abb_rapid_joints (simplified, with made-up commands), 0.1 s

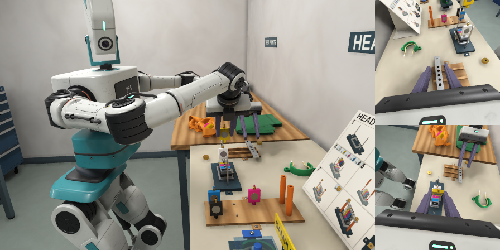R joints 92 34 -80 84 -62 78 -50, 498 -38 186, -10 58 -81, 99 17 0, 35. L joints 82 47 -89 62 -47 67 -77, 602 210 82, 13 -72 -68, -98 -18 0, 44. Torso joints 299. Base. Camera 544 -896 489, -19 93 -30, 98 18 -6
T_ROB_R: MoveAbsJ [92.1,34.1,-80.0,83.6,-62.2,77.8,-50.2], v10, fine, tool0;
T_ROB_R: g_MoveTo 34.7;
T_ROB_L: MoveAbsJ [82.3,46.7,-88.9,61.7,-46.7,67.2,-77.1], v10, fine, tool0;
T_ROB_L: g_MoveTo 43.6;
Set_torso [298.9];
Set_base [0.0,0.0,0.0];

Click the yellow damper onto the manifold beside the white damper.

T_ROB_R: MoveAbsJ [90.0,32.1,-80.9,85.0,-64.3,74.1,-48.4], v300, fine, tool0;
T_ROB_R: g_MoveTo 0.2;
